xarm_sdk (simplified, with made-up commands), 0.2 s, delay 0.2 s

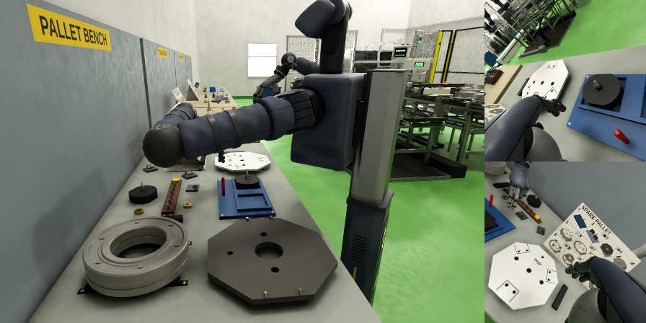R 440 -310 282, 0 0 -100, 64 77 0, 96, tips 15 -12 123, 21 106 124, 4 106 125, -13 107 122, -28 104 102. L 410 154 115, 1 1 -100, 0 100 1, 96, tips 15 13 123, 24 -106 124, 6 -106 125, -10 -40 66, -21 -39 60. Base. Camera -249 910 463, 54 -78 -32, -82 -57 0
right.set_servo_cartesian([440.4, -309.9, 281.6, 180.0, 0.0, 140.0])
right.set_gripper_position(850)
right.move_thumb(15.0, -12.1, 123.1)
right.move_index(21.1, 105.7, 124.2)
right.move_middle(4.0, 106.4, 125.3)
right.move_ring(-12.5, 106.8, 121.6)
right.move_little(-28.2, 104.4, 102.2)
left.set_servo_cartesian([410.2, 154.4, 115.5, 179.5, 0.5, -179.7])
left.set_gripper_position(850)
left.move_thumb(15.4, 12.6, 122.7)
left.move_index(23.6, -105.7, 124.2)
left.move_middle(6.1, -106.5, 125.0)
left.move_ring(-10.0, -40.2, 65.9)
left.move_little(-21.5, -38.7, 59.6)
base.move(0.0, 0.0, 0.0)

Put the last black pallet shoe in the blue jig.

right.set_servo_cartesian([440.4, -310.0, 281.2, 180.0, 0.0, 140.0])
right.move_thumb(14.9, -12.0, 123.1)
right.move_index(21.1, 105.6, 124.3)
right.move_middle(3.9, 106.3, 125.3)
right.move_ring(-12.6, 106.7, 121.6)
right.move_little(-28.2, 104.3, 102.2)
left.set_servo_cartesian([448.8, 195.8, 115.1, 180.0, 0.7, -153.3])
left.move_thumb(15.5, 12.1, 122.7)
left.move_index(23.6, -105.2, 124.3)
left.move_middle(6.1, -106.2, 125.0)
left.move_ring(-10.1, -40.1, 65.6)
left.move_little(-21.1, -38.9, 59.1)
base.move(0.2, 0.0, 0.0)
